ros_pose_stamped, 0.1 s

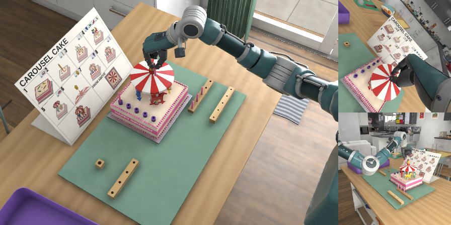R 680 -205 258, 6 2 -100, 94 35 6, 0, tips 15 38 125, 17 55 126, 6 44 68, -10 41 60, -22 40 55. Base. Camera 225 450 1143, 29 -48 -82, -86 -52 0
pose: {position: {x: 0.6797, y: -0.2047, z: 0.2575}, orientation: {x: 0.570, y: 0.821, z: 0.025, w: 0.017}}
gripper: {position: 0.0000}
thumb: {thumb_x: 0.0152, thumb_y: 0.0377, thumb_z: 0.1246}
index: {index_x: 0.0168, index_y: 0.0546, index_z: 0.1262}
middle: {middle_x: 0.0061, middle_y: 0.0436, middle_z: 0.0682}
ring: {ring_x: -0.0100, ring_y: 0.0415, ring_z: 0.0602}
little: {little_x: -0.0217, little_y: 0.0405, little_z: 0.0550}
base: {forward: 0.0000, left: 0.0000, turn_left: 0.000}

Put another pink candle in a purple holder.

pose: {position: {x: 0.7083, y: -0.1605, z: 0.2547}, orientation: {x: 0.571, y: 0.821, z: 0.027, w: 0.019}}
gripper: {position: 0.0004}
thumb: {thumb_x: 0.0160, thumb_y: 0.0435, thumb_z: 0.1229}
index: {index_x: 0.0176, index_y: 0.0482, index_z: 0.1242}
middle: {middle_x: 0.0061, middle_y: 0.0437, middle_z: 0.0683}
ring: {ring_x: -0.0101, ring_y: 0.0409, ring_z: 0.0595}
little: {little_x: -0.0214, little_y: 0.0404, little_z: 0.0551}
base: {forward: -0.0001, left: 0.0001, turn_left: 0.000}
